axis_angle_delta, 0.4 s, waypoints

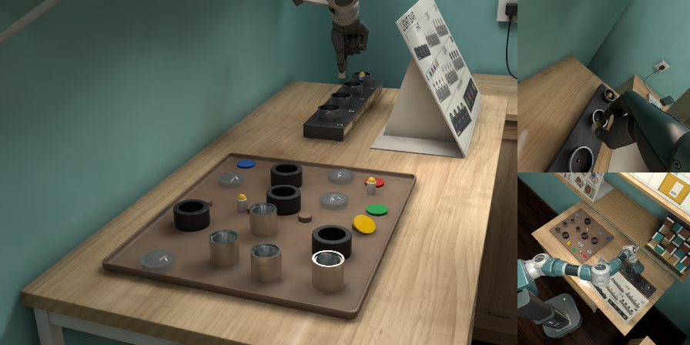R -145 -733 116, 0 0 -100, -94 -33 0, 3, tips 15 34 124, 16 59 125, 6 45 63, -10 43 55, -22 42 50. Base. Camera 1167 64 494, -71 -58 -39, -62 78 -3

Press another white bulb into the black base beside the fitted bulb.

position: -4.6 0.3 -1.8; rotation: -0.01 0.02 -1.00 9.7; gripper: 0.0; thumb: 0.2 1.4 -0.4; index: 0.2 -1.4 -0.5; middle: 0.0 0.0 0.0; ring: 0.0 -0.1 0.0; little: 0.1 -0.1 0.1
base: 0.0 0.0 0.0
